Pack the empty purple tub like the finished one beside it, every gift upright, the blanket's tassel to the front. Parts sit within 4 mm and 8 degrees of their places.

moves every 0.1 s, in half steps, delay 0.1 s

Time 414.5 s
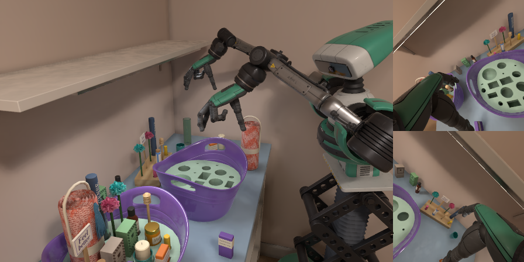C522 R498570550500600500401500515096t515488623i524605624m506606625r490540566l479539561e586553595 L512576450500600499599500483096t515512623i524395624m506394625r490460566l478461560e586562386

R502492455474500504500
R503490441466502505500
R504486435461502501500
R505482433459502501500
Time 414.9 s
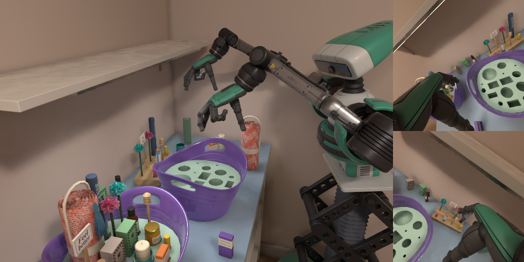C522 R499568539498598480401501516096t515488623i524605624m506606625r490540566l478539560e585555595 L512576450500600499599500483096t515512623i524395624m506394625r490460566l478461560e586562386

R507476434459502499500
R511476435459502499500
R512474439458502497500
R513474441458504495500
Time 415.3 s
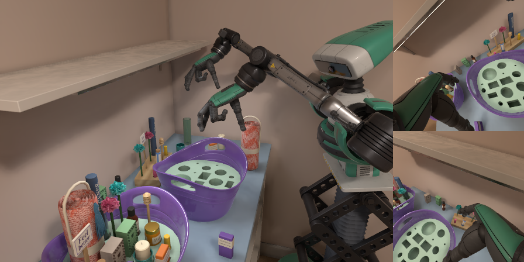C522 R500563525498589454402506516096t515488623i524605624m506606625r490540566l478539560e583557594 L512576450500600500599500483096t515512623i524395624m506394625r490460566l478461560e586562386

R513470443459504493500
R514468446459504493500
R515466450459504491500
R515464452461504491500
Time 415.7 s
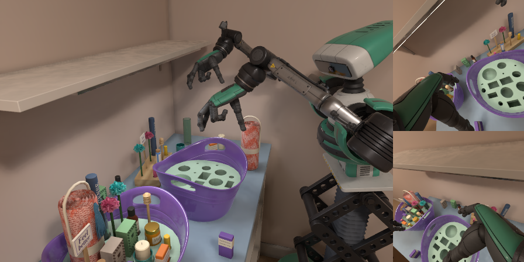C522 R503557512500572430403516516096t515488623i524605624m506606625r490540566l478539560e582560594 L512576450500600500599500483096t515512623i524395624m506394625r490460566l478461560e586562386

R516464454461502489500
R516464454460502487500
R516462458460504487500
R517460463462504485500
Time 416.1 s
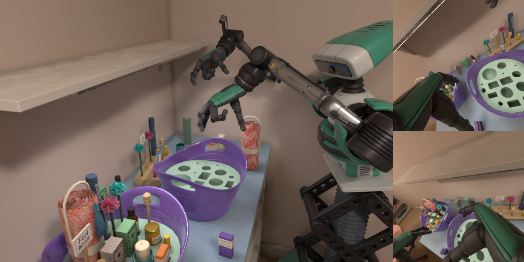C522 R506549502504550413405528512096t515488623i524605624m506606625r490540566l478539560e581562594 L512576450500600499599500483096t515512623i524395624m506394625r490460566l478461560e586562386

R515458469463504483500
R515458469463502483500
R515460471463504483500
R516460473463504483500e502506502
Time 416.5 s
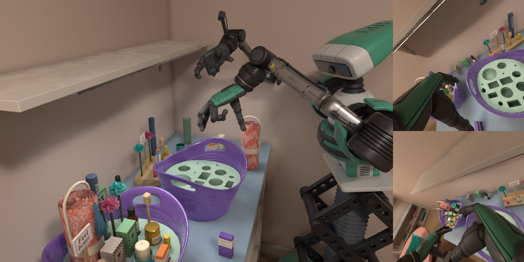C522 R509539495506525403409541505096t515488623i524605624m506606625r490540566l478539560e580564593 L512576450500600499599500483096t515512623i524395624m506394625r490460566l478461560e586562386

R514458476463502481500e498504500
R513458480464502480500
R512460482464502478500
R512460484464502478500
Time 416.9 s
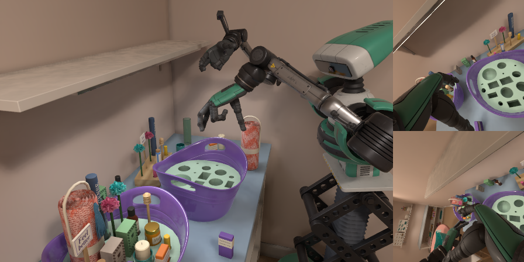C522 R512530491505499400416553495096t515488623i524605624m506606625r490540566l478539560e579565592 L512576450500600499599500483096t515512623i524395624m506394625r490460566l478461560e586562386

R509460488466502478500
R508460490466502478500
R508462492466502478500
R508464494466502478500
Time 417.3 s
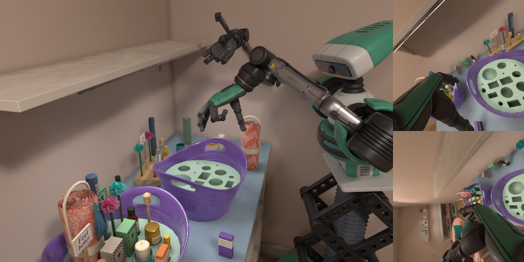C522 R514521488501475403425564482096t515488623i524605624m506606625r490540566l478539560e578566592 L512576450500600500599500483096t515512623i524395624m506394625r490460566l478461560e586562386

R507464495466500476500
R505464497466500476500
R502466498466500476500
R502468502466502476500
